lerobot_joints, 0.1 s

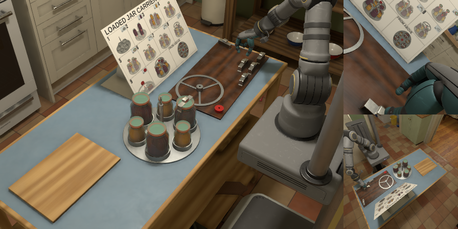R joints 60 24 11 114 54 31 -98, 403 -267 889, 0 1 -100, 100 4 0, 14, tips 13 21 105, 13 58 106, 6 36 63. Torso joints 536. Base. Camera -148 986 1816, 42 -59 -69, -81 -59 0
{"j1.pos": 60.4, "j2.pos": 24.2, "j3.pos": 11.3, "j4.pos": 113.6, "j5.pos": 54.5, "j6.pos": 30.8, "j7.pos": -98.1, "grip.pos": 17, "thumb_x.pos": 12.7, "thumb_y.pos": 20.6, "thumb_z.pos": 104.7, "index_x.pos": 12.7, "index_y.pos": 58.4, "index_z.pos": 105.8, "middle_x.pos": 5.5, "middle_y.pos": 36.2, "middle_z.pos": 62.7, "t1.pos": 536.4, "forward.pos": 0.0, "left.pos": 0.0, "turn_left.pos": 0.0}

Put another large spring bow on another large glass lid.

{"j1.pos": 62.7, "j2.pos": 29.4, "j3.pos": 12.2, "j4.pos": 112.0, "j5.pos": 56.7, "j6.pos": 29.2, "j7.pos": -104.7, "grip.pos": 18, "thumb_x.pos": 12.9, "thumb_y.pos": 20.1, "thumb_z.pos": 104.7, "index_x.pos": 12.6, "index_y.pos": 58.6, "index_z.pos": 105.2, "middle_x.pos": 5.5, "middle_y.pos": 36.2, "middle_z.pos": 62.8, "t1.pos": 536.5, "forward.pos": 0.0, "left.pos": 0.0, "turn_left.pos": 0.0}
